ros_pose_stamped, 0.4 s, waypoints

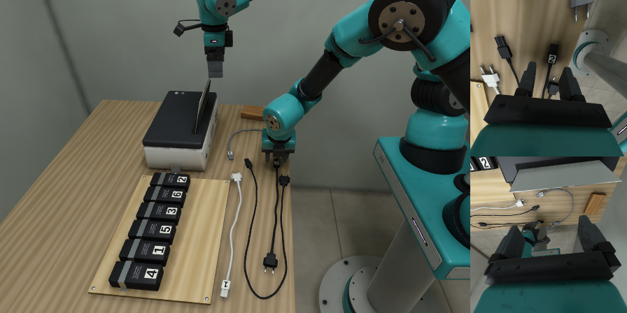R 686 -233 308, 0 0 -100, 0 -100 0, 94. L 508 -123 59, -1 -26 -97, -100 4 0, 42. Camera 621 624 695, 2 -76 -65, -100 -1 -2
right_pose: {position: {x: 0.6859, y: -0.2334, z: 0.3082}, orientation: {x: 1.000, y: 0.000, z: 0.000, w: 0.000}}
right_gripper: {position: 0.0940}
left_pose: {position: {x: 0.5081, y: -0.1233, z: 0.0591}, orientation: {x: 0.685, y: -0.717, z: 0.092, w: 0.093}}
left_gripper: {position: 0.0419}

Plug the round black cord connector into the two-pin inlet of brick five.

right_pose: {position: {x: 0.6859, y: -0.2335, z: 0.3083}, orientation: {x: 1.000, y: 0.000, z: 0.000, w: 0.000}}
left_pose: {position: {x: 0.5035, y: -0.1226, z: 0.0178}, orientation: {x: 0.677, y: -0.724, z: 0.092, w: 0.093}}
